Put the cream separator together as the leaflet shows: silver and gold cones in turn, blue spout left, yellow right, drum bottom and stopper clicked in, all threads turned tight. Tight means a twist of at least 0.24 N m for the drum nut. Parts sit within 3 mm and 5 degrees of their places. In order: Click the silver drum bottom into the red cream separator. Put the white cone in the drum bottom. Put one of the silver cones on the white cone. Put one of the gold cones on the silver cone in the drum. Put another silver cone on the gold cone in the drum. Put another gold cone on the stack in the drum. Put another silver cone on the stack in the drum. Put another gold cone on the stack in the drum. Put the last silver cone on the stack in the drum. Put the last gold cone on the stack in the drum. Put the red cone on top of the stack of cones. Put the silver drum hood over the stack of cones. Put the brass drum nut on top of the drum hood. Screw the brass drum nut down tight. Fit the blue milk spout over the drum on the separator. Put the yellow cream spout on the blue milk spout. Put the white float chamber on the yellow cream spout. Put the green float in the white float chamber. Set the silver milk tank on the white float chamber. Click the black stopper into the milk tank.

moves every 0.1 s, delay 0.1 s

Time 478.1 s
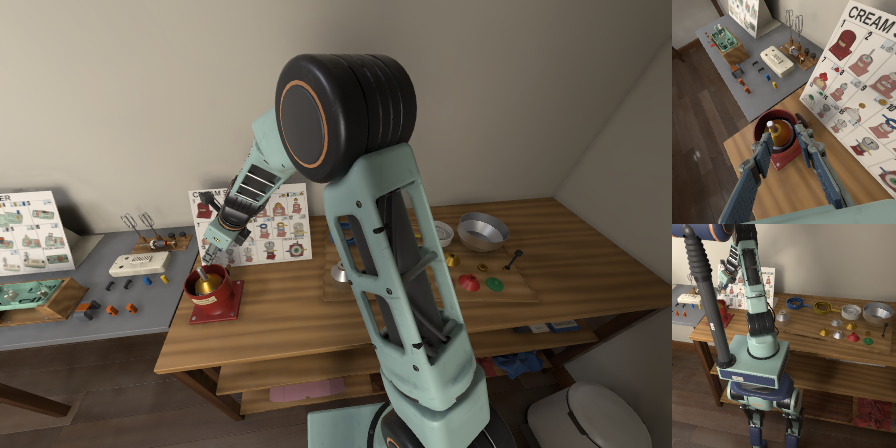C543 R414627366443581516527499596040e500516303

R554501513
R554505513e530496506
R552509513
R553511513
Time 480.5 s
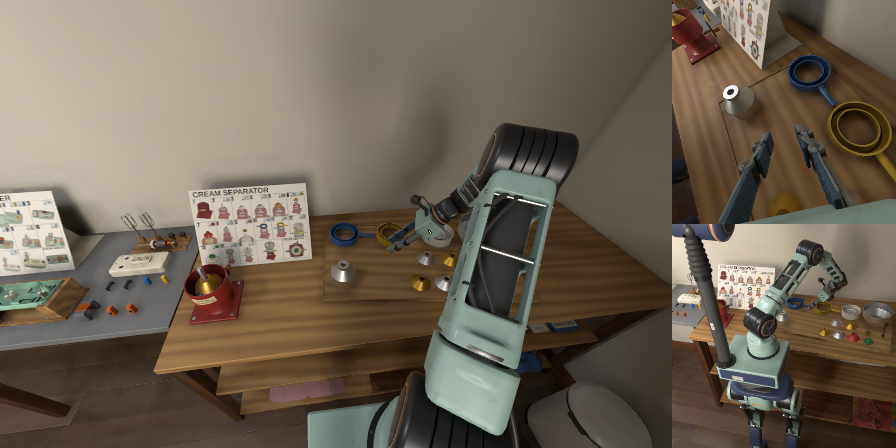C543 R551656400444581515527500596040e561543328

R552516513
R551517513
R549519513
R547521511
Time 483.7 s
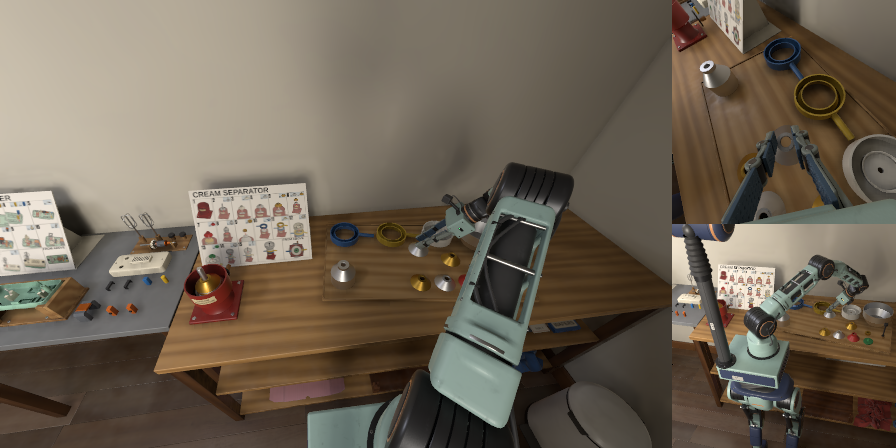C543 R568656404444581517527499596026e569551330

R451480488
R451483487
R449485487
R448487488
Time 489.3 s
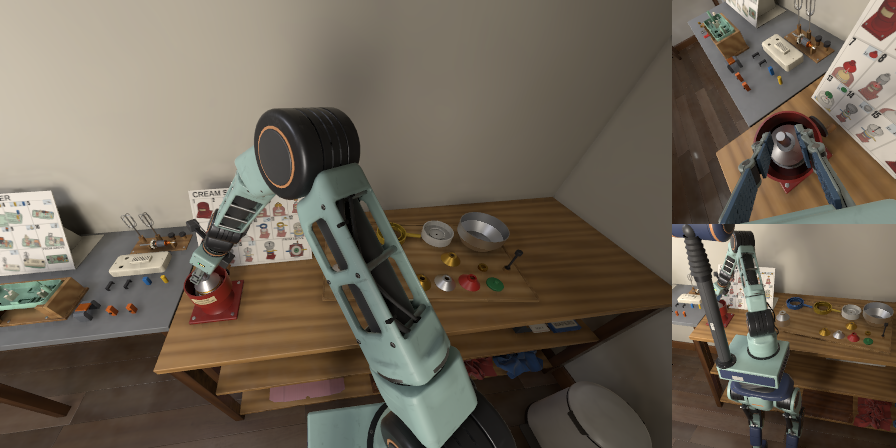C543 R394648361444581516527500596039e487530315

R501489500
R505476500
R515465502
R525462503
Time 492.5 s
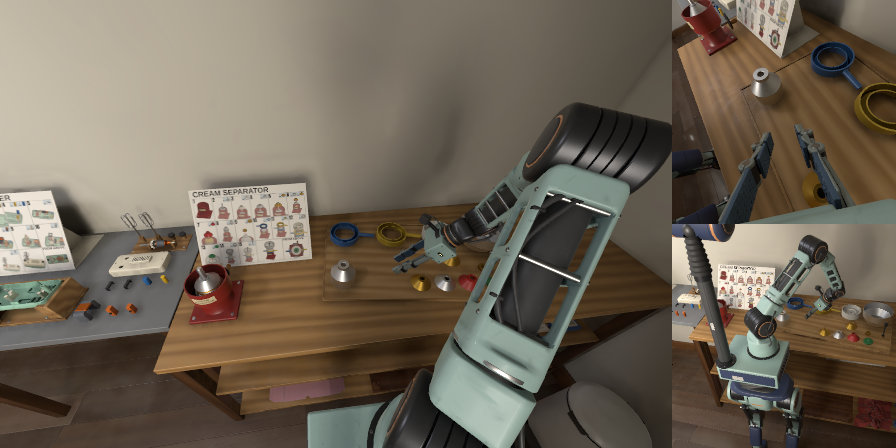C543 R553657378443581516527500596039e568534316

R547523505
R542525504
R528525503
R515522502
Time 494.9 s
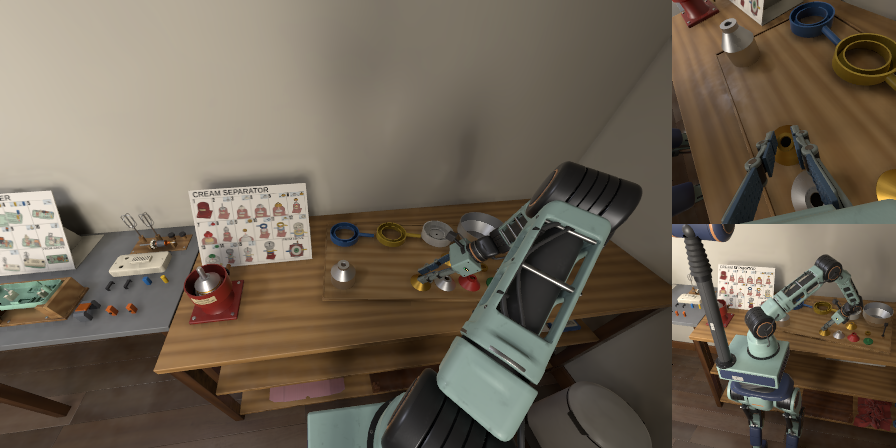C543 R573675380443581516527500596026e581552320

R496475500
R487461499
R476455497
R466457497
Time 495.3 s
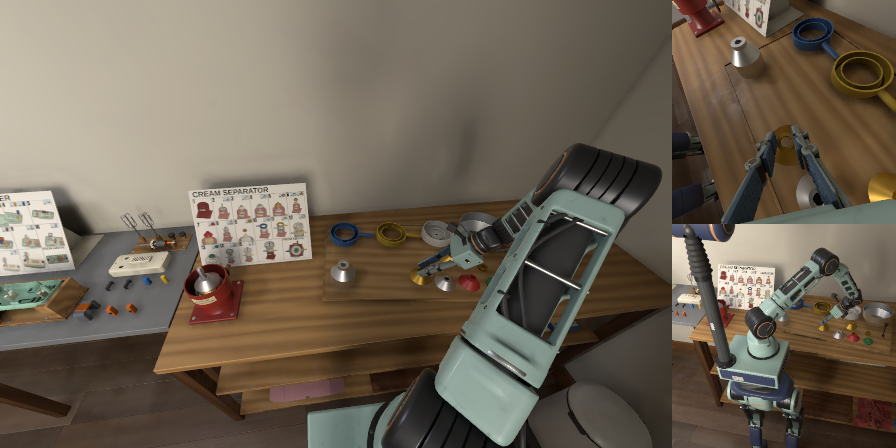C543 R567660379444581517527499596026e575539316

R458463496
R453471495
R449475495499500501500
R447480495
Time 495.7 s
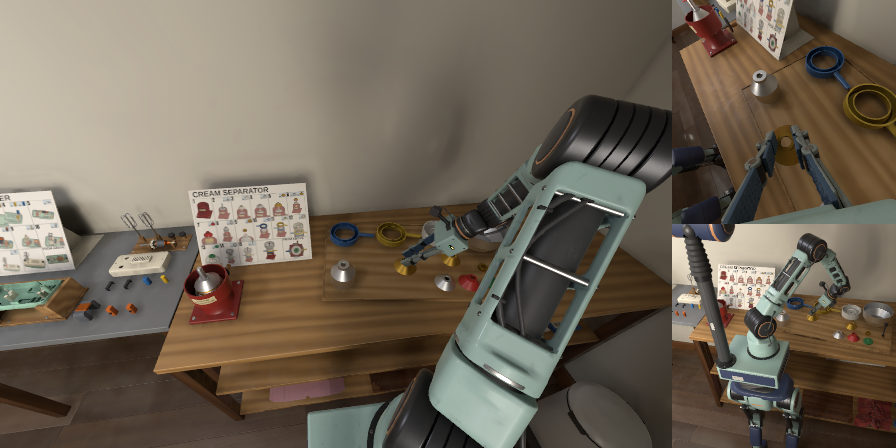C543 R547646377444581516527499596026e562525311

R447484495
R445486494
R445488494
R445490495
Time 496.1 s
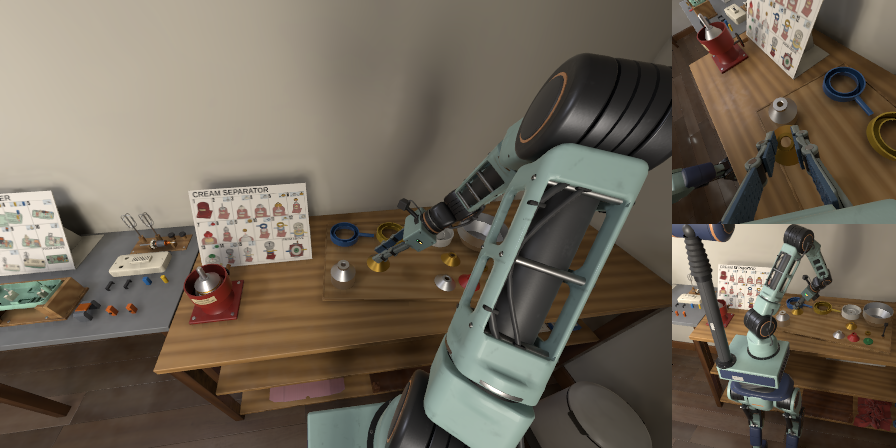C543 R524640375444581516527500596026e551517306

R445491495
R445491494
R445490494500500500500e481491492
R445491494e482493494
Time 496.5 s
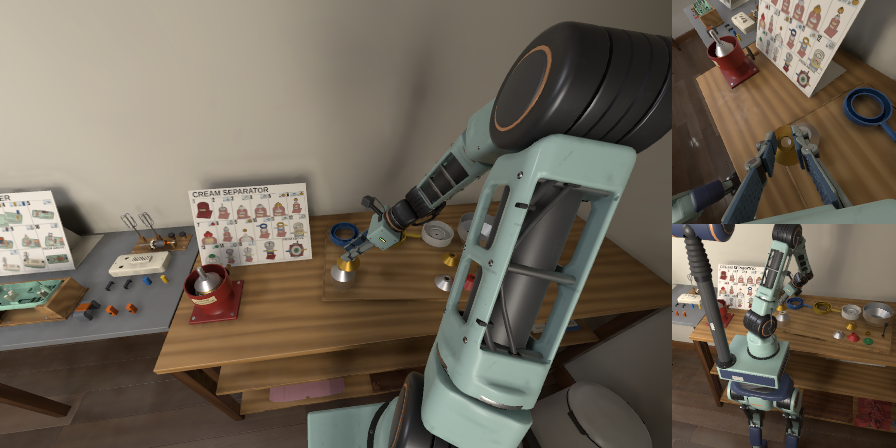C543 R499636372444581516527500596026e541513303

R445491495e481494495
R445491495e481496496
R445490494e480496497
R445490494e480497498
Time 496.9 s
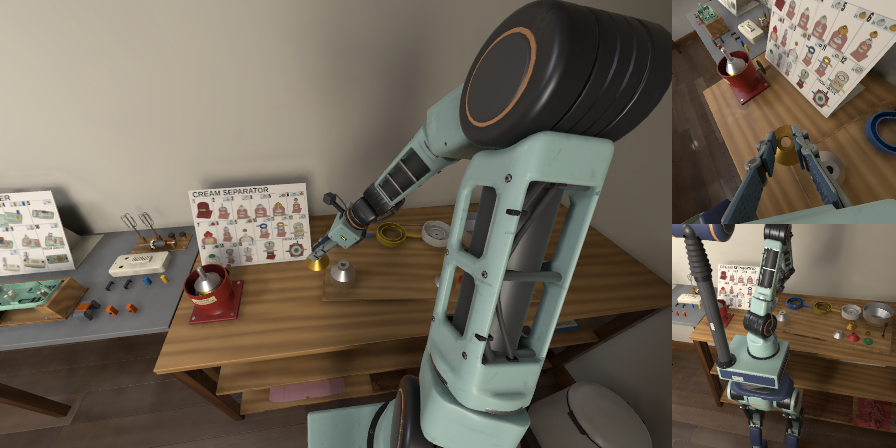C543 R475632369444581516527500596026e532511301

R445491495e481499499
R444491495e480500500
R445490495e479500501
R445490495
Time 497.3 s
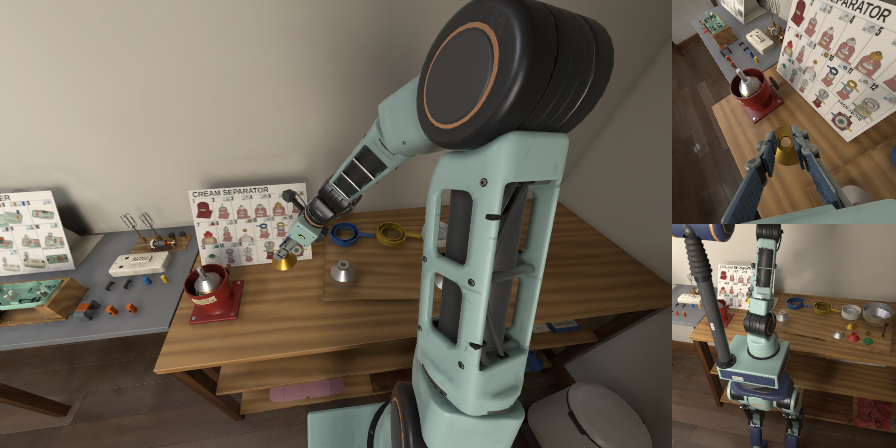C543 R450628367444581516527500596026e523511301

R446491495
R445492495
R444493495
R444494494
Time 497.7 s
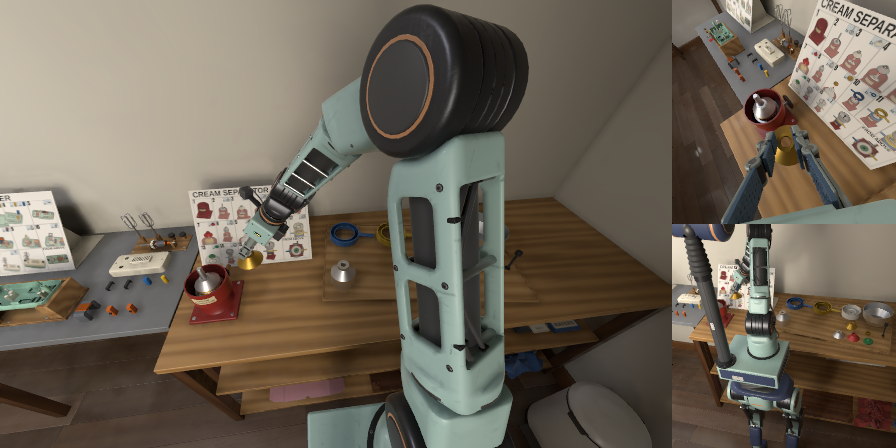C543 R426625364443581516527501596026e511513302

R445496494501500500500
R445499495
R448503495
R461509497
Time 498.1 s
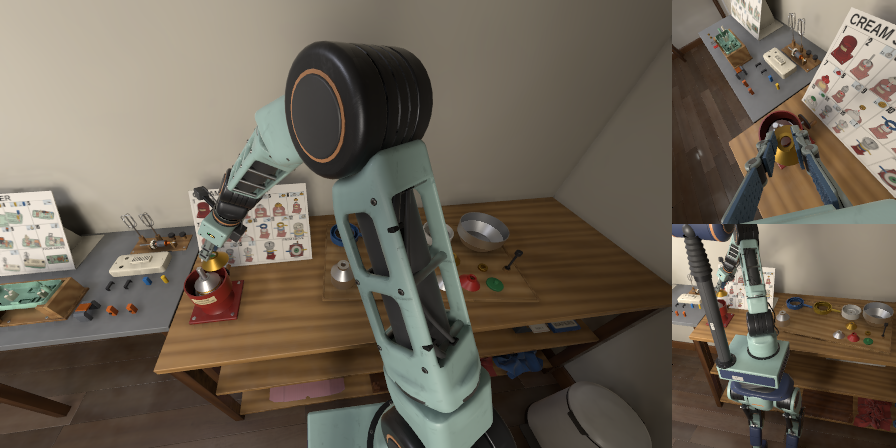C543 R402624362444581516527500596026e496517303

R477513498
R491509500
R498503500
hold
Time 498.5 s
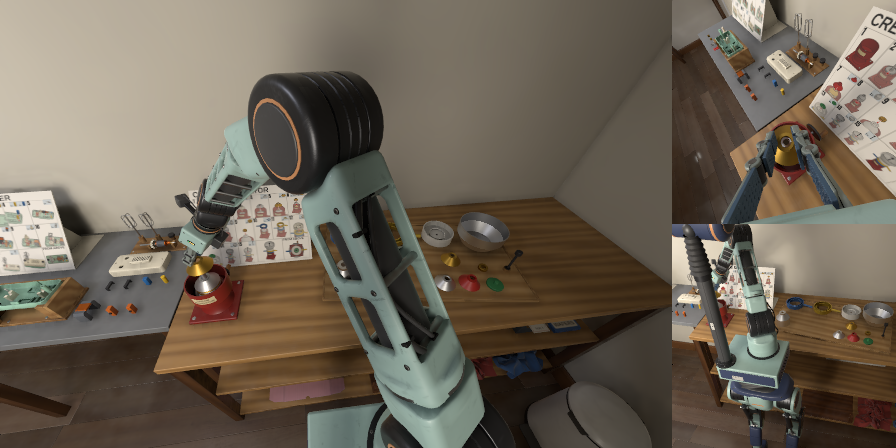C543 R396628361443581516527500596026e491521304

hold
R498508499
R495516499
R495520499
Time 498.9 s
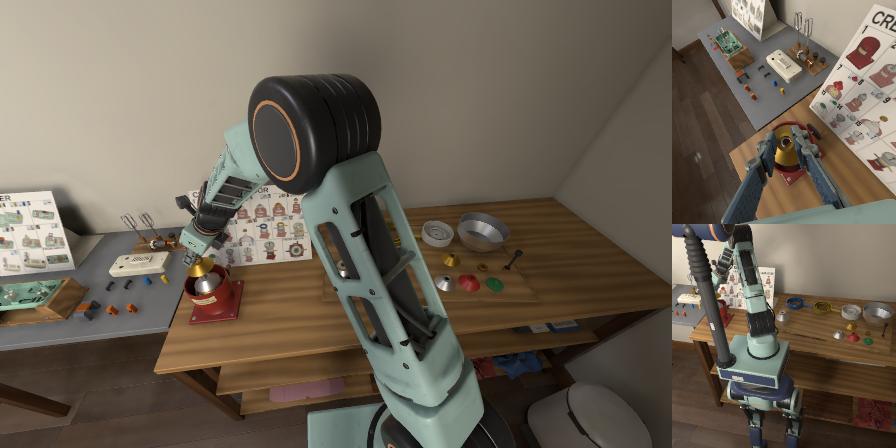C543 R395632361443581516527500596026e490522306

R498517500
R500515499
R500513500
R500517500
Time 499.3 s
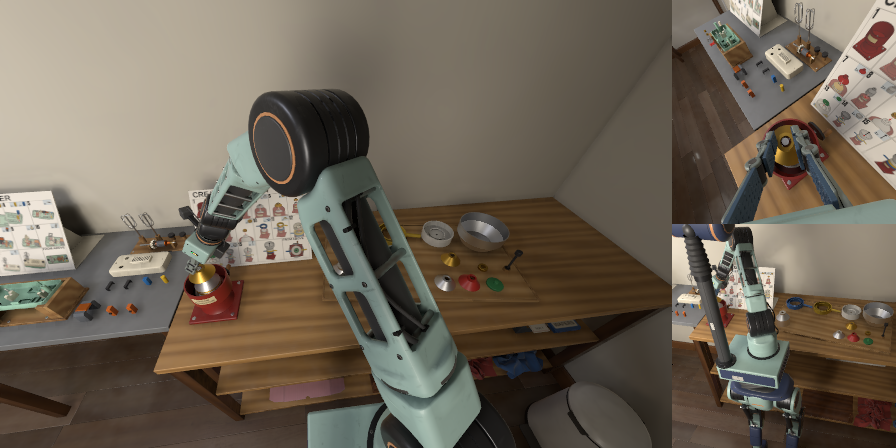C543 R394638361443581516527500596026e488526310

R500521500
R500519499
R500513500
R501506500
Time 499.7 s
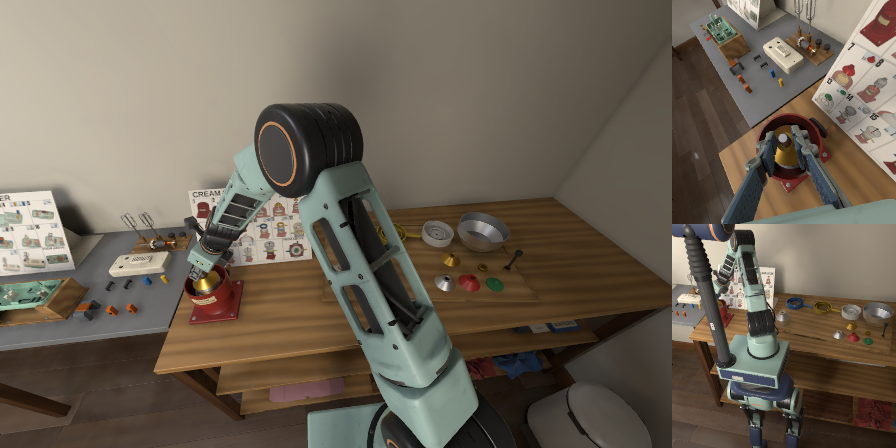C543 R394646361443581516527500596026e488530314

R500502500
hold
hold
R500500500500500500513
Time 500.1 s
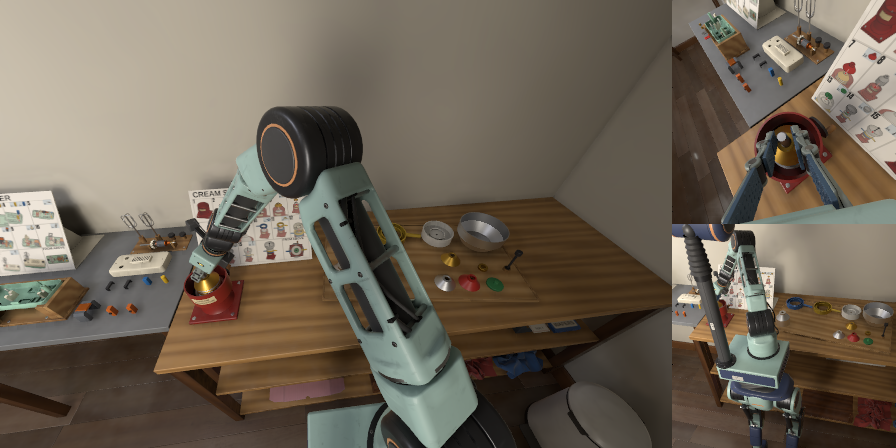C543 R394647361443581516527500596026e488530315

hold
hold
hold
hold
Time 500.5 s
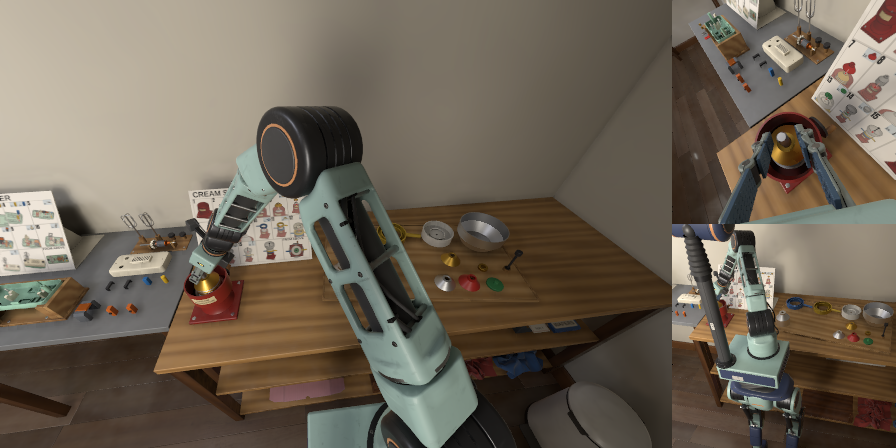C543 R394647361443581516527500596040e488530315

hold
R502488500
R506475500
R517465501
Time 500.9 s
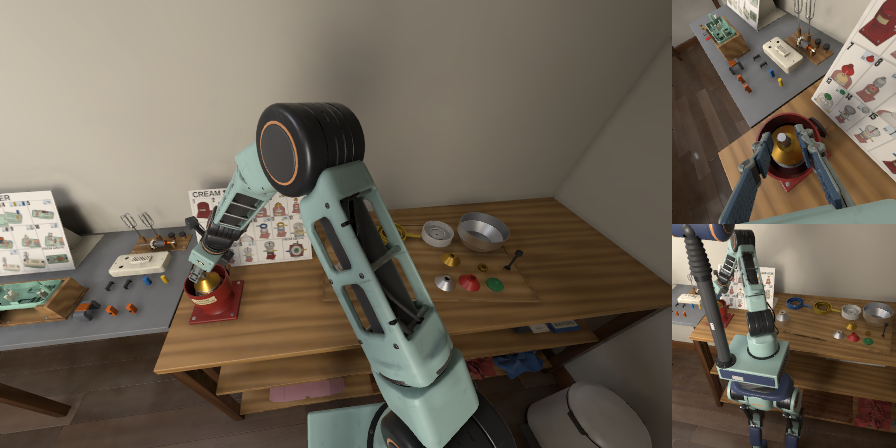C543 R395642361443581516527500596040e489527312

R530464503
R544472505e536478490
R551484505e540483495
R554494505e539487498
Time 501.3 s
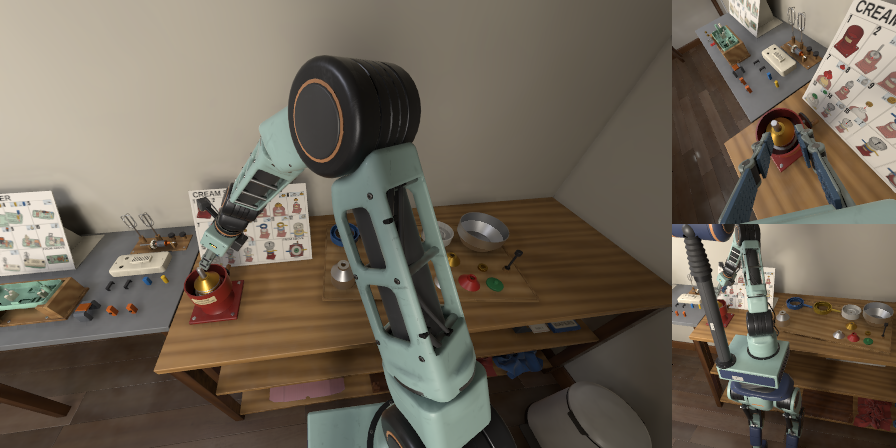C543 R412630363443581517527499596040e503517307

R555500505e538491499
R555504505e536494501
R555507505
R554510504
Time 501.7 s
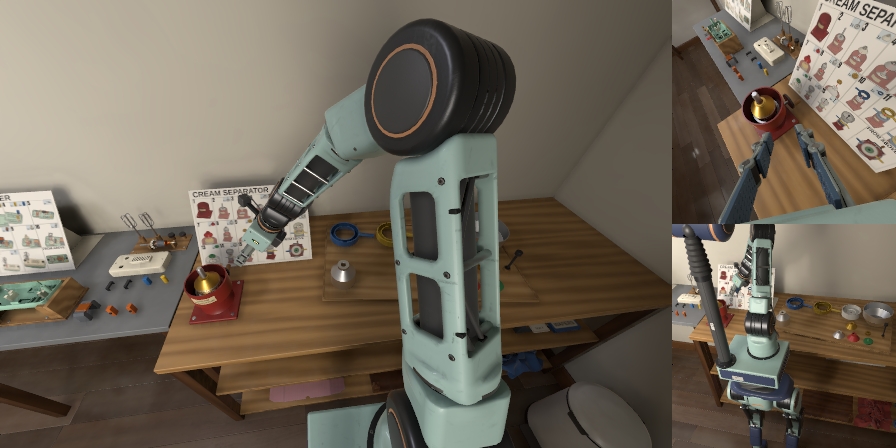C543 R436631365443581517528499596040e520514306

R554512504
R554512505
R553512504
R553512504
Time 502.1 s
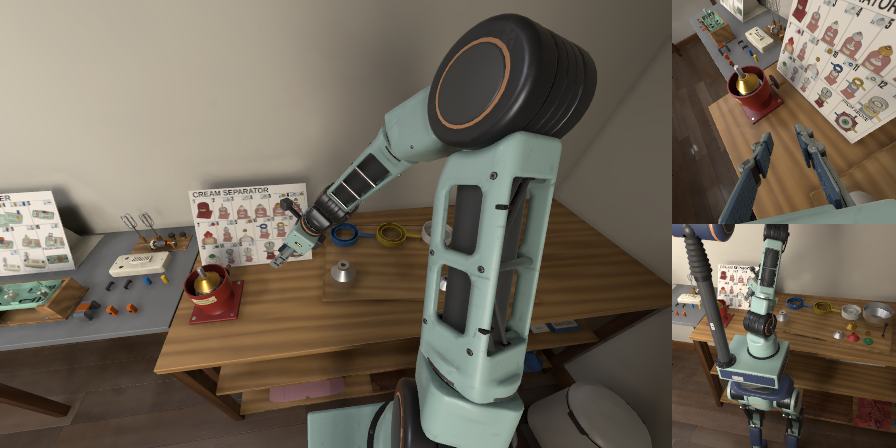C543 R460636367443581517527499596040e533514307

R553512505
R554512505
R553511505
R553511505e526507500
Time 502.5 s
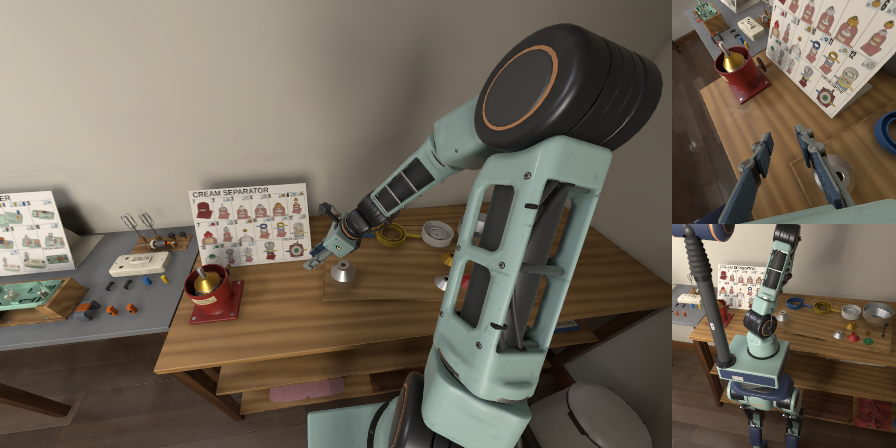C543 R483641369443581517527499596040e544516306

R554512505
R555512505
R553512505
R553512505
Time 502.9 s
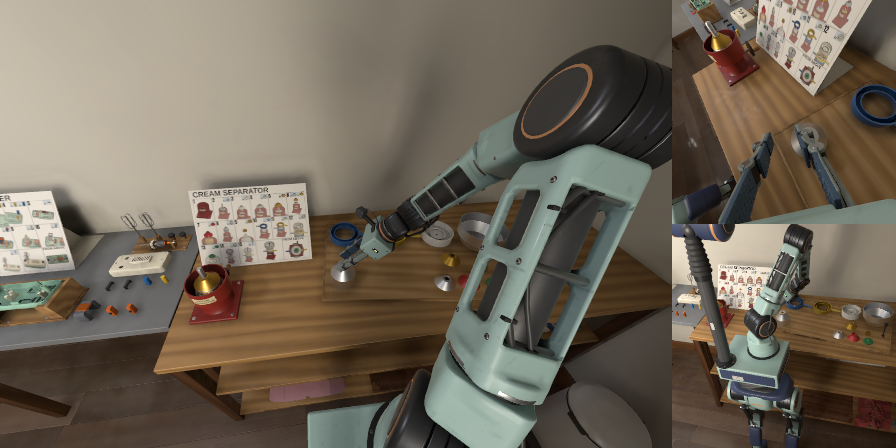C543 R507646372443581516527500596040e555520307

R554512505
R554511505
R554511505500500500500
R553512505
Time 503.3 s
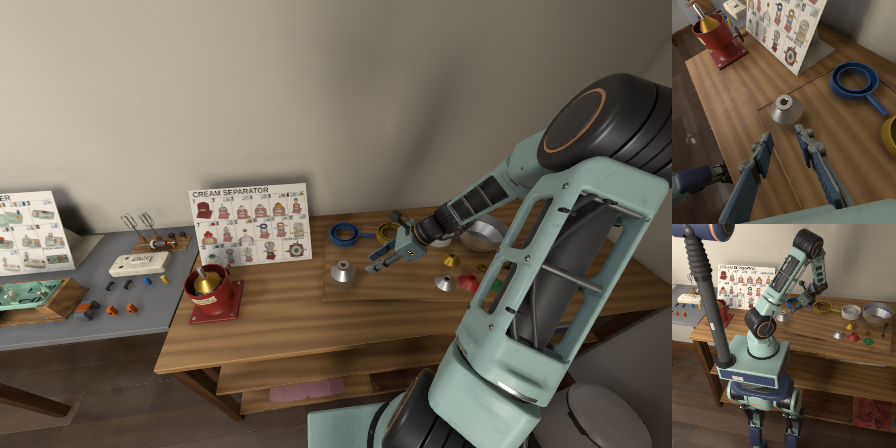C543 R531651374443581516527500596040e565525308

R554512505e524518503
R554512505e524519502
R554512505e523521503
R553513505
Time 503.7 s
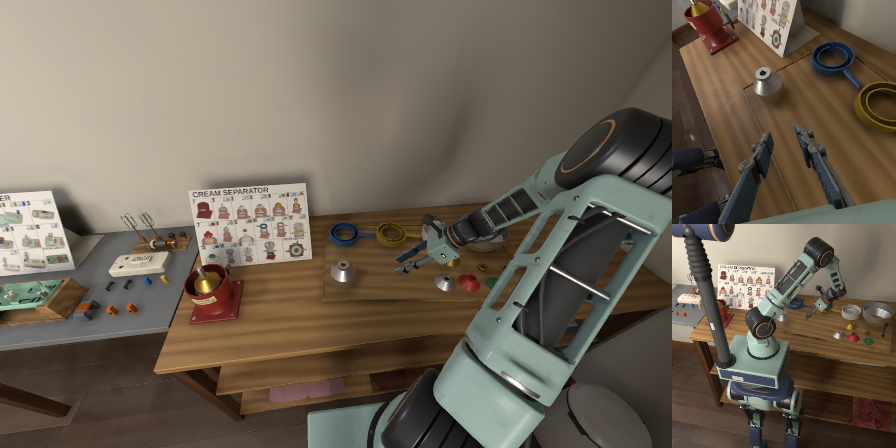C543 R554656376443581516527500596040e575533309

R553514505
R553514505
R553516506
R552519505
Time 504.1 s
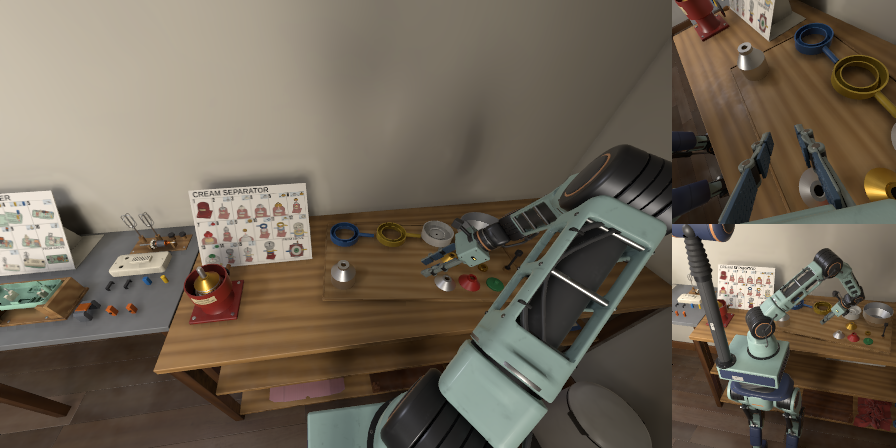C543 R577662378443581516527500596040e584545312

R548520505
R536520503
R521518502
R509511501
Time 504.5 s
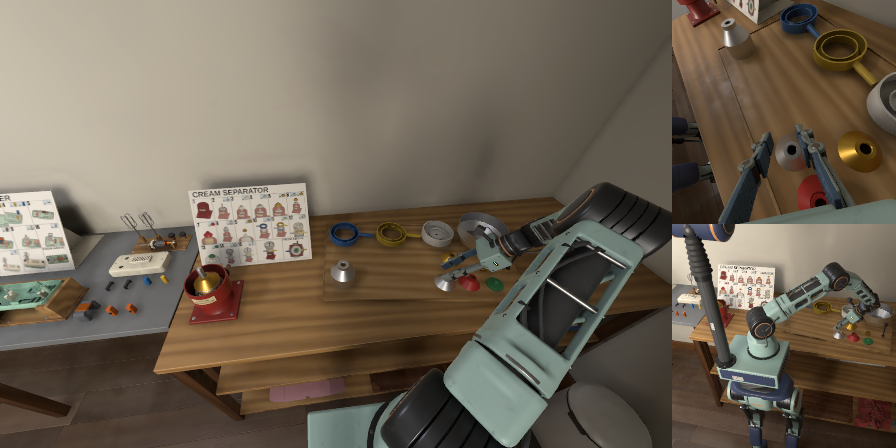C543 R593670379443581516527500596040e591559314

R502503501
hold
hold
hold
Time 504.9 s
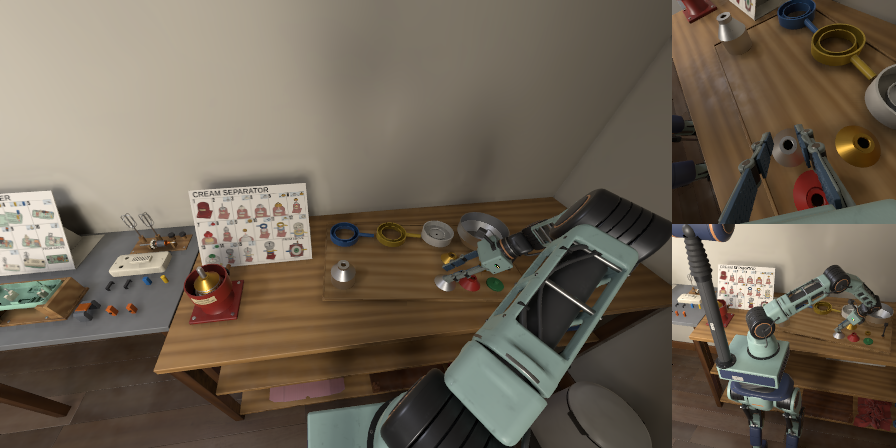C543 R594671380443581516527500596040e591559314

hold
R502505500500500500492
R503509500
R502509500
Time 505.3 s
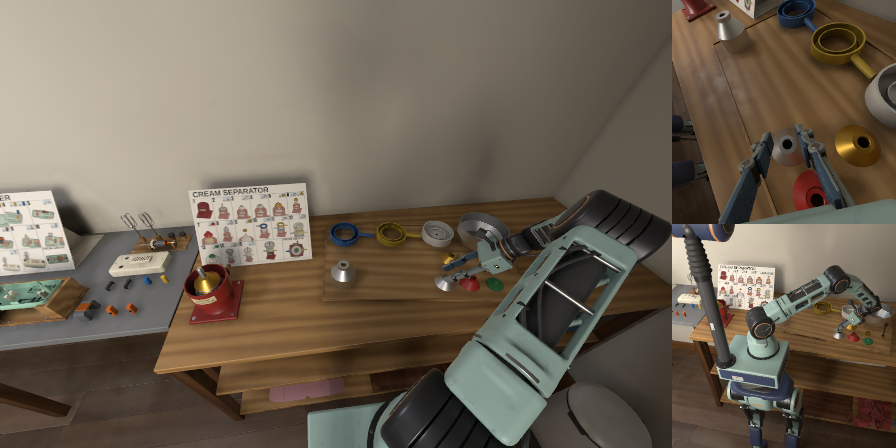C543 R594673379443581516527500596034e592561315

R501506500
R500504500
hold
R500500500
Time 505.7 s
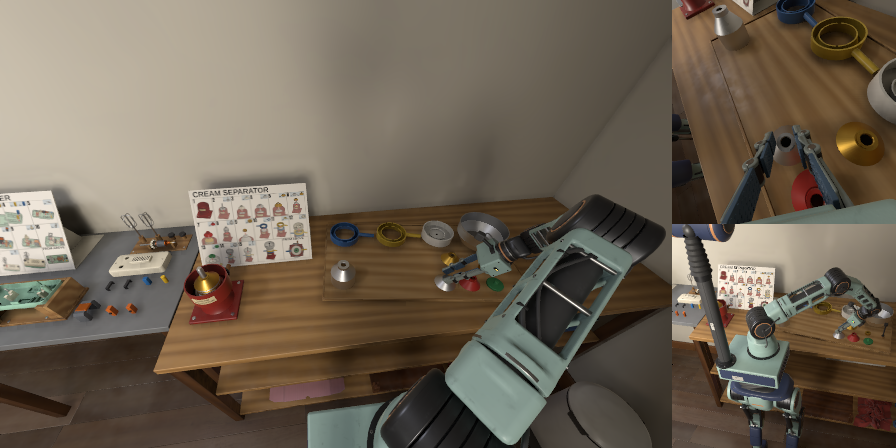C543 R595675380443581516527500596032e592563315

R500500500500500500491
hold
hold
hold
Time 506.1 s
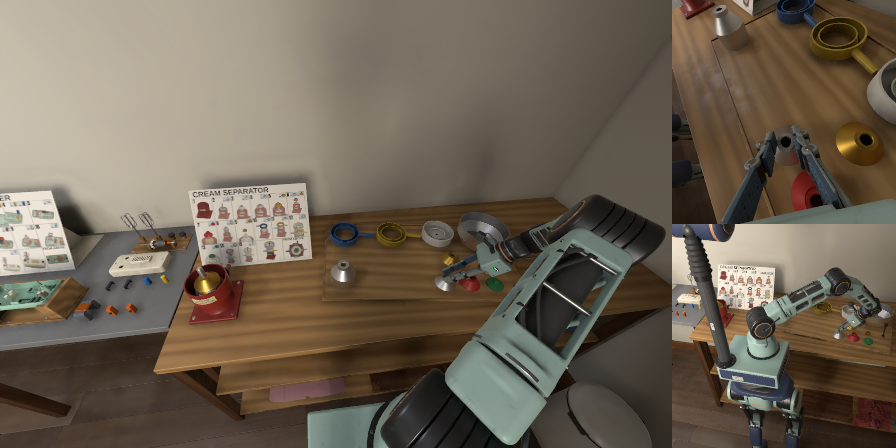C543 R595675380443581516527500596027e592562315

hold
R500500499500500500494
hold
R500500500
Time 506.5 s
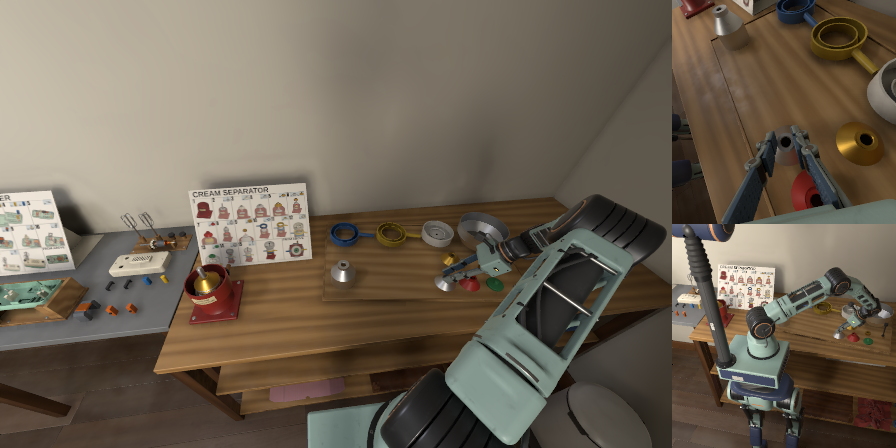C543 R595675379444581516527500596026e592562315

hold
R499498500
R497489500
R493477500
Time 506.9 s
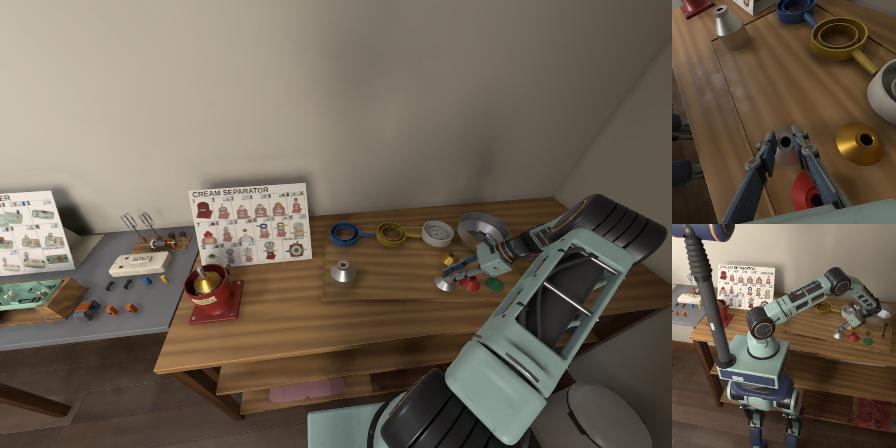C543 R594673379443581516527500596026e592561314

R482467499
R469463497e484461490
R459465496e481460490
R454471495e478463491
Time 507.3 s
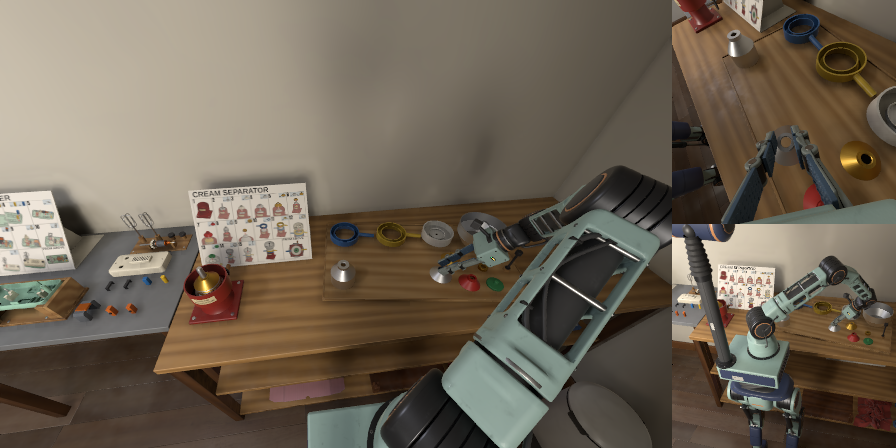C543 R582658378444581517527499596026e585544310

R450477496e477468493
R449481495e477472494
R448484495e477475494
R446486495e477477494
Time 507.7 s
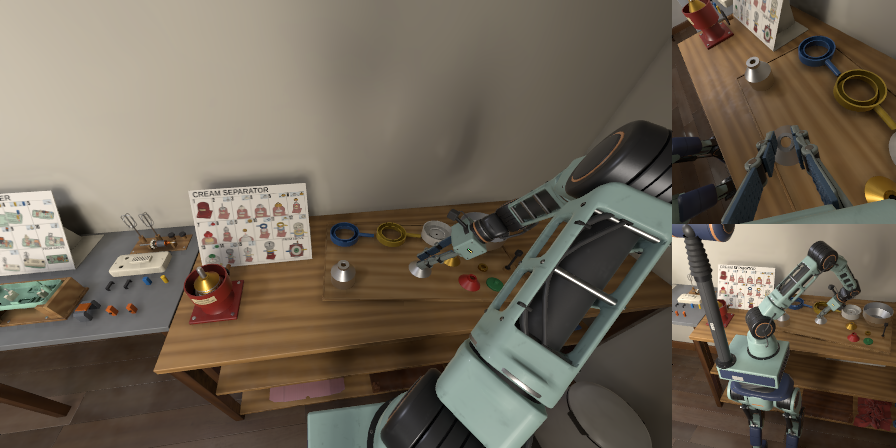C543 R560650376444581517527499596026e574531307

R447487495e477479495
R447488495e477481496
R447489495e477484496
R446489495e478486496
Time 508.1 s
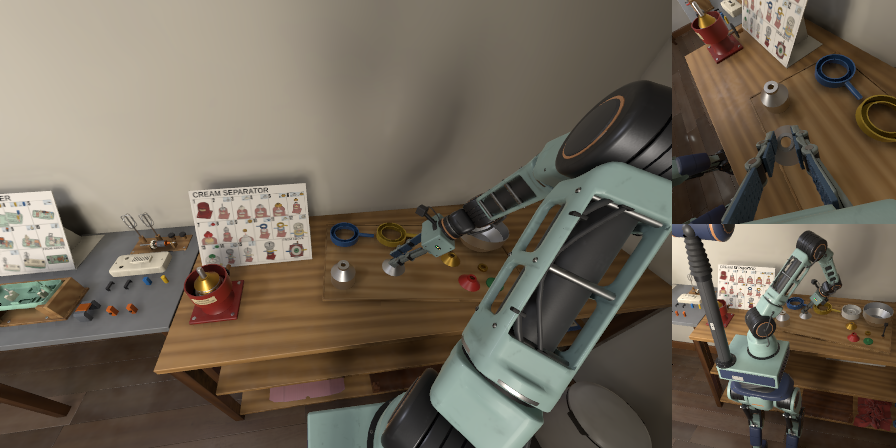C543 R537645374444581516527499596026e564523305

R446489495e478486496
R446489495e477487496
R447489495e478489496
R446489495e478490497
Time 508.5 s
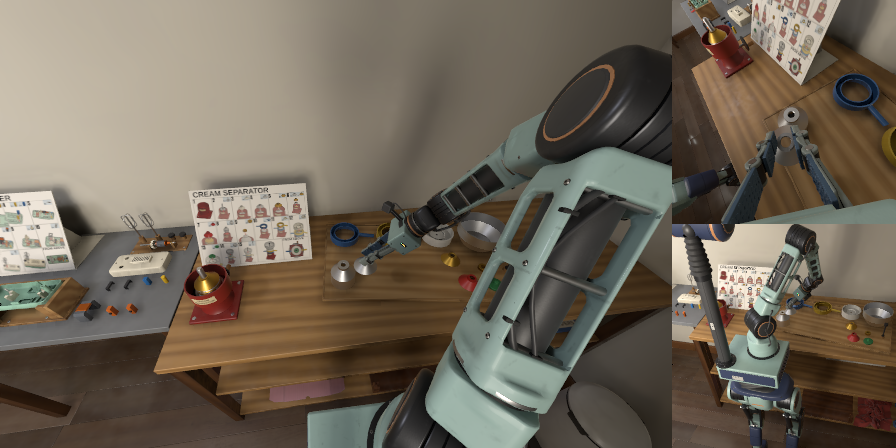C543 R513640372444581516527500596026e554517303

R446489495e478491497
R446490495499500500500e478493498
R446489495
R447489496
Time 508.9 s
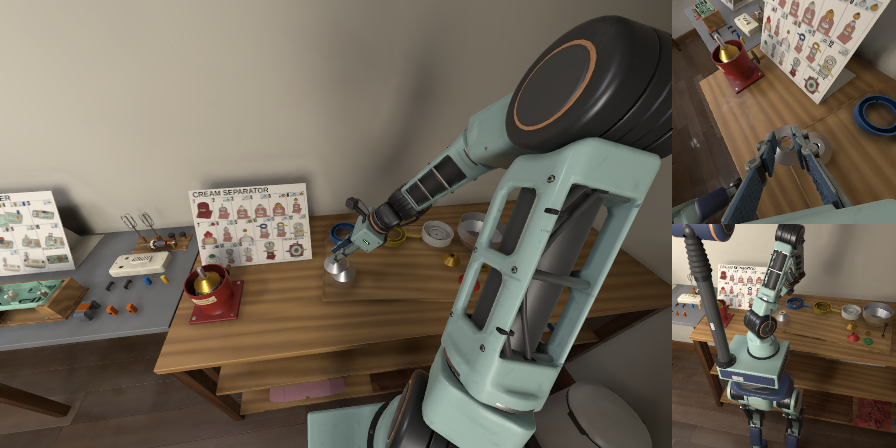C543 R489635370444581516527500596026e544513302

R447489496
R447490495
R447490495
R447489496
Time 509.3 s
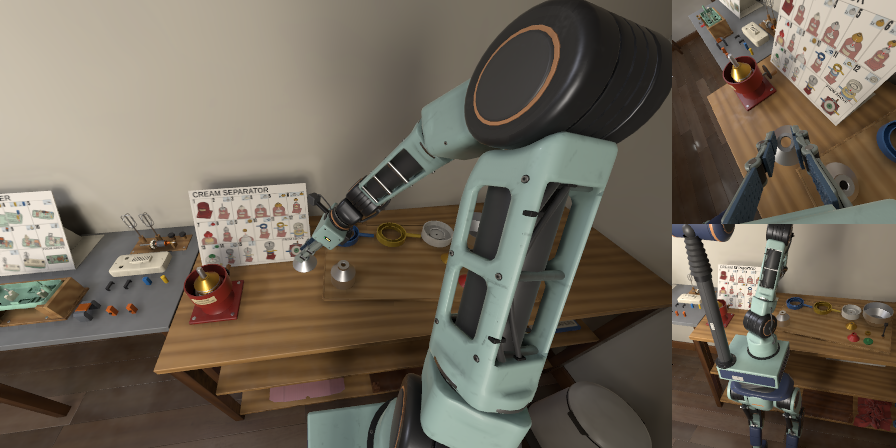C543 R466631367444581515527501596026e534511302

R447489496
R446489495
R446489495
R446490496501500500500
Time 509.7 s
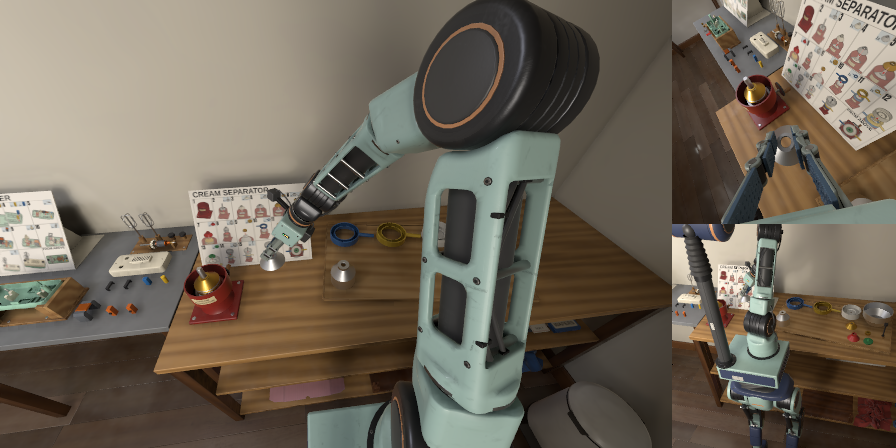C543 R442626365444581516527501596026e522511302

R446491496
R446492496
R446493495
R446496495
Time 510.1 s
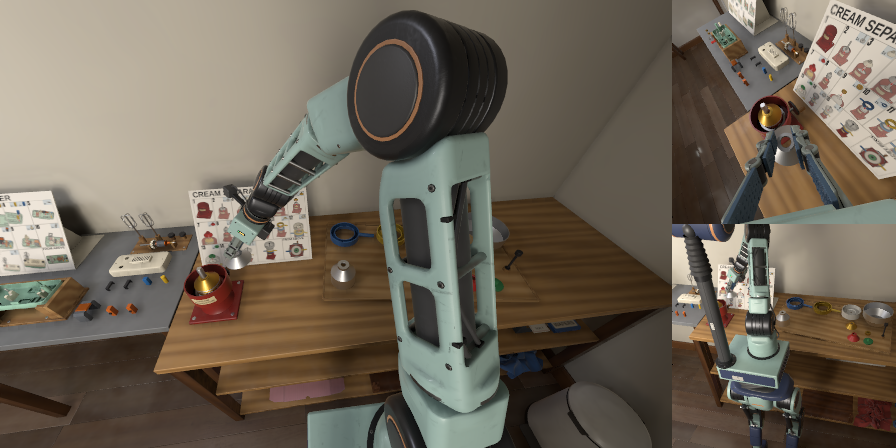C543 R419623363444581515527500596026e508514303

R446501496
R450506496
R464512497
R481515498
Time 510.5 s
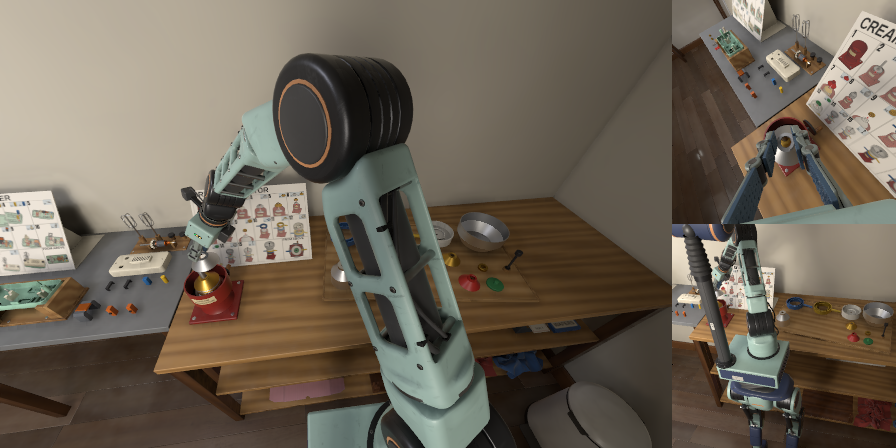C543 R398625361444581516527500596026e494519304

R493511500
hold
hold
hold
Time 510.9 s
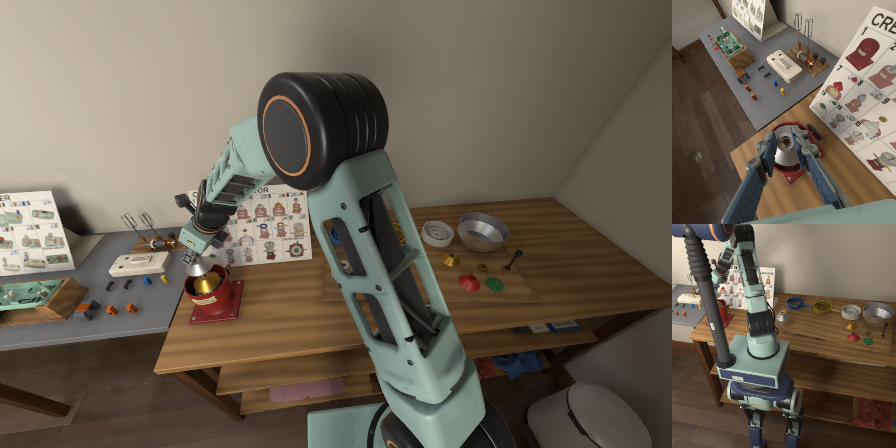C543 R396628361443581516527500596026e492521306

hold
R497510500
R494519499
R494522499
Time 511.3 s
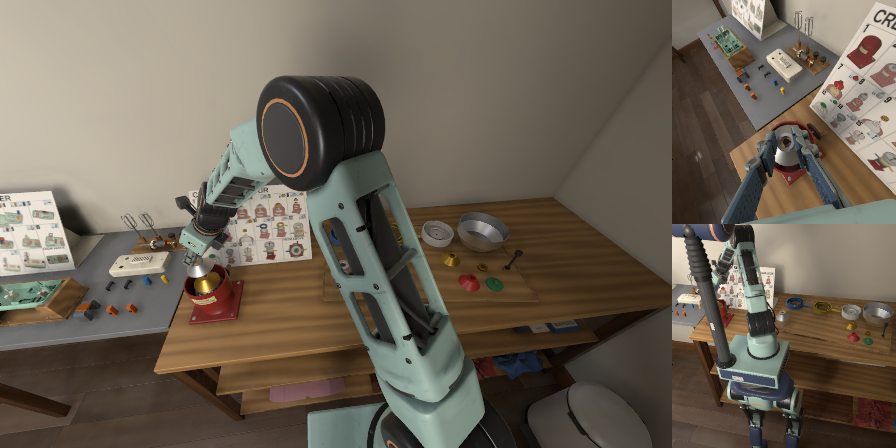C543 R394632361444581516527500596026e491523308

R498519500
R500518500
R501520500
R500519500
